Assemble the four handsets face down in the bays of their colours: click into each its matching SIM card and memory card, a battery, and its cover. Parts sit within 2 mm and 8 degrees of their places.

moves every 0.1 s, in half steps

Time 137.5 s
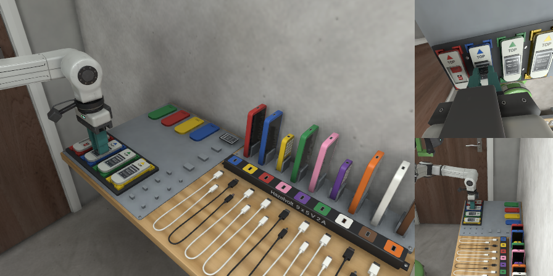C535 R431628422500600500574500433020e362561377

R501520499
R501518499
R500516500
R500510500
R500504500
R501502499
hold
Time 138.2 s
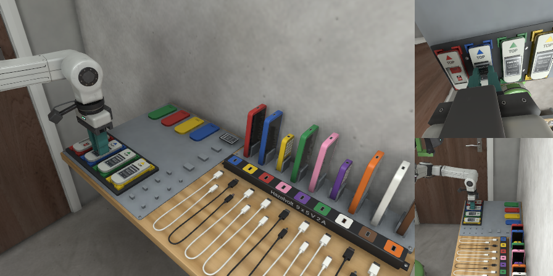C535 R431628422500600500574500433020e362561377

hold
R500486500500502500538e497486506
R504470501
R525468506
R551478509
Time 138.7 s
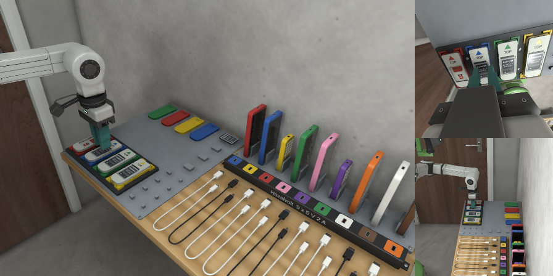C535 R435624423500600500574500432022e363558379

R578488516501500499500
R597496522
R607500524e584502557
R607500524501500499500e590498555
R606498525e591496548
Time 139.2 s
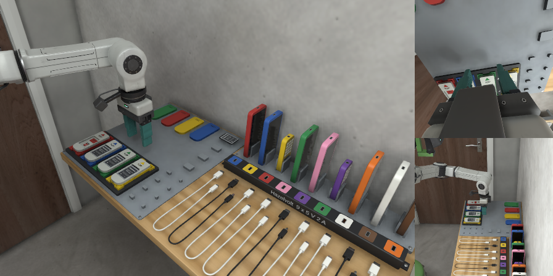C535 R460623429501600501574500432058e382559393

R607498524e596498541
R607500524e597496536
R607500524503500497500e597494531
R607500524e600490525
R607498524
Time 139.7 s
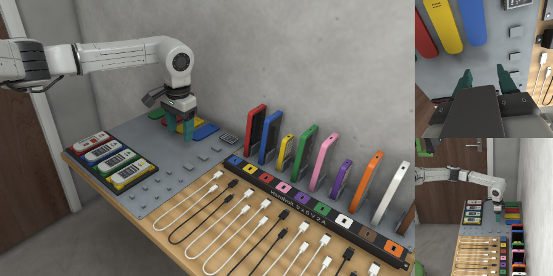C535 R489623435502600501574500433058e409557402

R606498525
R604498524504500499500
R602498524
R596502524
R580510519503500497500
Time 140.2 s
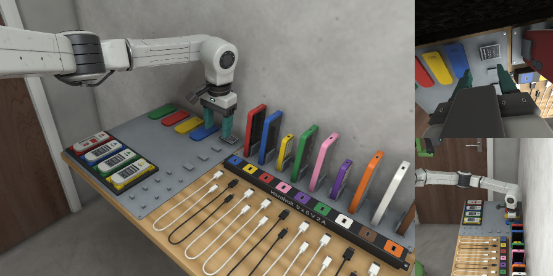C535 R515623441502600503574500433058e438553403

R562518515
R537522512
R515522507
R503514503
R501506501501500499500
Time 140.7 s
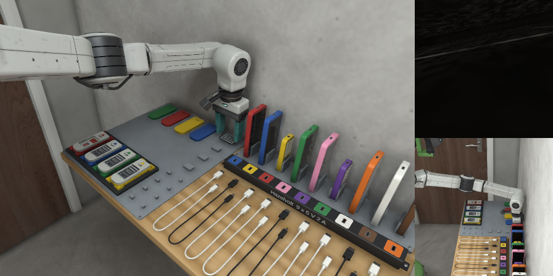C535 R522628442503600503574500433058e450553399

R500500500
hold
hold
hold
R500508500496500504500
R500514500493500507500
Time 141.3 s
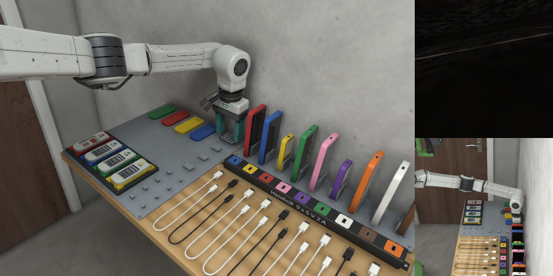C535 R522629443502600503574500433058e452553399

R500514500494500506500
R499508501
R500504500
hold
hold
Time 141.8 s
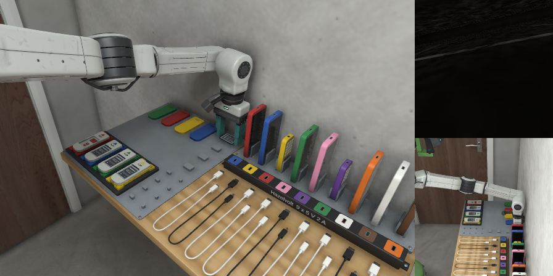C535 R522631443500600500574500433058e456553397

hold
R500500500500500500487
hold
hold
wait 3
R500492500
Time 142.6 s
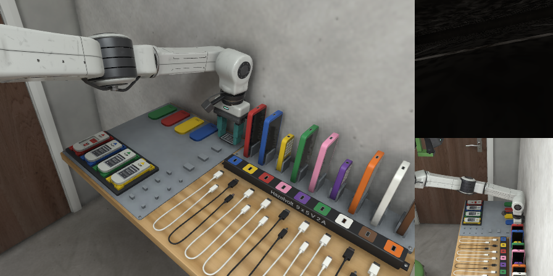C535 R522631443500600500574500433049e456553397

R500482500
R490468498500508500500
R475458497499524499500e450486524
R448462495499534499500
R419476492497538497500
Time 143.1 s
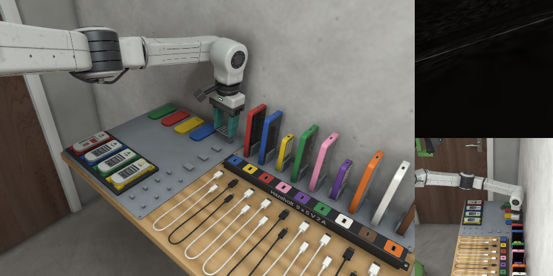C535 R519624442501600500566500425049e446551402

R398490488497538497500
R390496488499540499500
R390500488497540500500e383510500
R390500488497538500500
R390500488499538499500
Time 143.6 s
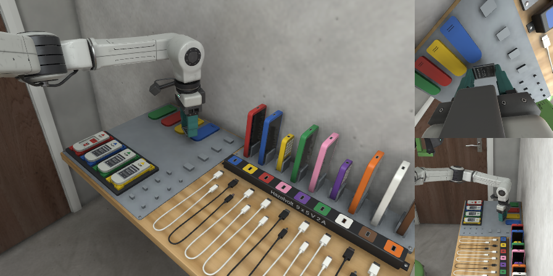C535 R489622439502600499533498406049e414555403

R390500488499540499500
R391500489497540500500
R391500489497538500500e404496474
R391500489499538499500e406492469
R390500488497538497500e408492464
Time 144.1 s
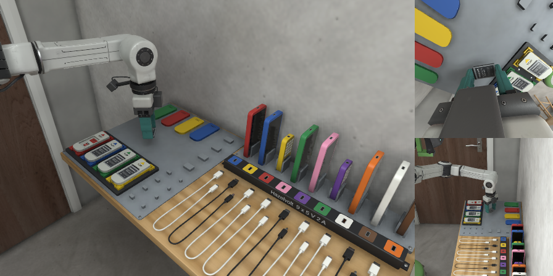C535 R460622436503600497497497400049e388555397

R390498488499538499500
R391498489499538499500
R394500489499538499500
R397500489497538500500
R408502489499540499500
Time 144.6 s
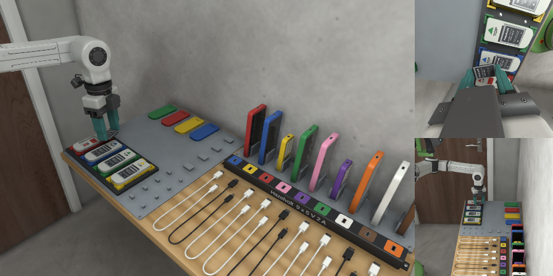C535 R432622433503600494463496407049e366553385

R422508492499540499500
R445516495499538499500e472490480
R469520497499538499500e487492493
R486518497499530499500
R496508499500514500500
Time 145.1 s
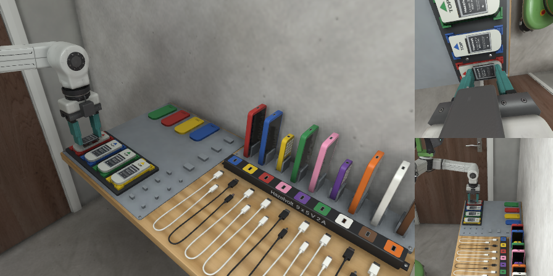C535 R419626432503600492435496424049e360552380

R500502500500504500500
hold
hold
R500504500
R500508500
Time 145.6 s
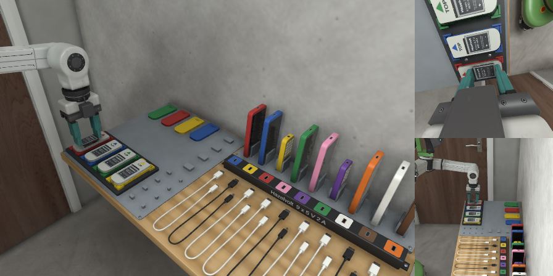C535 R419627432502600492433496426049e360552380

R500508503
R500504506
R500500508
R500500511501500501500
R500500508506500503500
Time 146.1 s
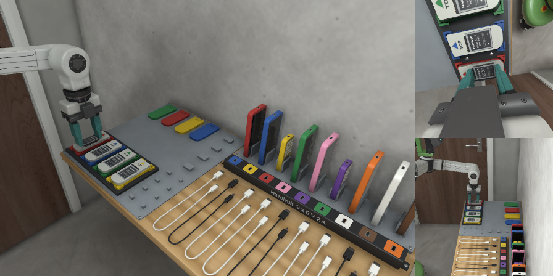C535 R419628433502600492433496426049e361552381

R499502504508500503500
R500502503511498503500
R500504503511498503500
R500502500510500502500
R499502496
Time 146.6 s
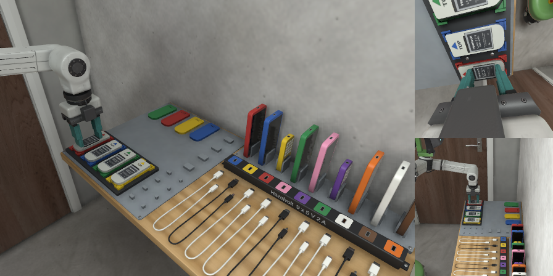C535 R419628433500600499433499426049e359552379

hold
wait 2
R501500499500500500510
R501500499500500500505
hold
hold
